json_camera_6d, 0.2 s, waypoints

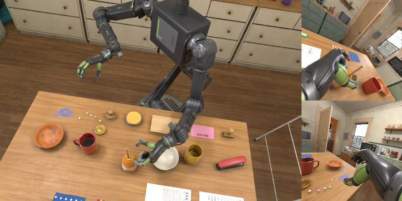R -327 -120 1235, -33 94 11, -69 -16 -70, 69, tips 15 5 124, 21 89 125, 4 89 125, -13 89 122, -27 87 110. L -71 230 1036, -98 2 20, 11 -79 60, 35, tips 15 -12 111, 15 -81 112, 6 -44 74, -10 -40 66, -21 -39 59. Camera 1126, 7 -59 -80
{"right": {"position": [-0.327, -0.120, 1.235], "rotation": [0.641, 0.312, -0.701, -0.691, -0.162, -0.705], "gripper": 0.069, "thumb": [0.015, 0.005, 0.124], "index": [0.021, 0.089, 0.125], "middle": [0.004, 0.089, 0.125], "ring": [-0.013, 0.089, 0.122], "little": [-0.027, 0.087, 0.110]}, "left": {"position": [-0.071, 0.230, 1.036], "rotation": [-0.172, -0.611, -0.773, 0.111, -0.792, 0.601], "gripper": 0.035, "thumb": [0.015, -0.012, 0.111], "index": [0.015, -0.081, 0.112], "middle": [0.006, -0.044, 0.074], "ring": [-0.010, -0.040, 0.066], "little": [-0.021, -0.039, 0.059]}}

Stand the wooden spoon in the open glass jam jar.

{"right": {"position": [-0.327, -0.120, 1.236], "rotation": [0.642, 0.312, -0.701, -0.691, -0.162, -0.705], "gripper": 0.068, "thumb": [0.015, 0.004, 0.124], "index": [0.021, 0.089, 0.126], "middle": [0.004, 0.089, 0.125], "ring": [-0.013, 0.089, 0.122], "little": [-0.028, 0.090, 0.109]}, "left": {"position": [-0.035, 0.226, 1.025], "rotation": [-0.179, -0.611, -0.771, 0.115, -0.792, 0.600], "gripper": 0.035, "thumb": [0.015, -0.012, 0.111], "index": [0.015, -0.081, 0.112], "middle": [0.006, -0.044, 0.074], "ring": [-0.010, -0.040, 0.065], "little": [-0.021, -0.039, 0.059]}}
